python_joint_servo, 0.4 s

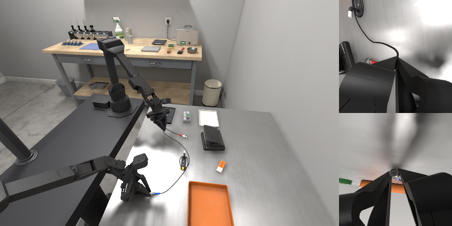R joints 62 37 84 -56 50 73, 433 -42 867, 72 -1 -70, -28 92 -29, 13. L joints 28 1 129 4 18 91, 414 276 898, 46 -27 -84, -78 33 -53, 1. Camera 576 -293 1478, -18 76 -63, 98 22 -1
right.servo_j([1.084, 0.647, 1.464, -0.975, 0.876, 1.271])
right.gripper.move(0.013)
left.servo_j([0.491, 0.010, 2.246, 0.069, 0.320, 1.585])
left.gripper.move(0.001)

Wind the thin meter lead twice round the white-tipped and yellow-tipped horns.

right.gripper.move(0.003)
left.servo_j([0.663, -0.033, 2.221, 0.034, 0.306, 2.061])
left.gripper.move(0.000)
